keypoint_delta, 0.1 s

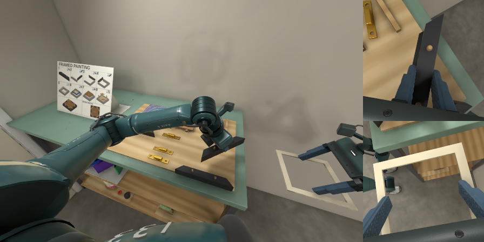R 394 363 209, -47 87 16, 33 0 94, 105. L 151 363 314, 45 86 22, 44 -1 -90, 24. Base. Camera 461, 0 62 78, 100 0 0

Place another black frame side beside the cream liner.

R500500500499499496502499504 L522505448483500546470501518
